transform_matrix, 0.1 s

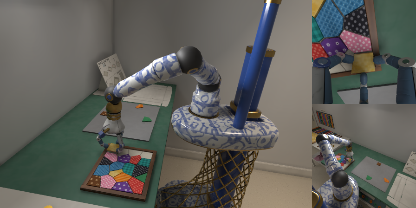R 509 163 27, -2 1 -100, 54 -84 -2, 47, tips 0 -34 135, 28 16 134, -25 14 132. Base. Camera 458 964 594, -13 -91 -40, -99 11 9
matrix: 0.842 0.539 -0.016 0.509 0.539 -0.842 0.012 0.163 -0.007 -0.018 -1.000 0.027; gripper: 0.047; thumb: 0.000 -0.034 0.135; index: 0.028 0.016 0.134; middle: -0.025 0.014 0.132
base: 0.000 0.000 0.000

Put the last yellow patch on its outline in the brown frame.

matrix: 0.856 0.517 -0.016 0.510 0.517 -0.856 0.012 0.168 -0.007 -0.018 -1.000 0.026; gripper: 0.032; thumb: 0.000 -0.028 0.133; index: 0.024 0.010 0.131; middle: -0.024 0.013 0.132
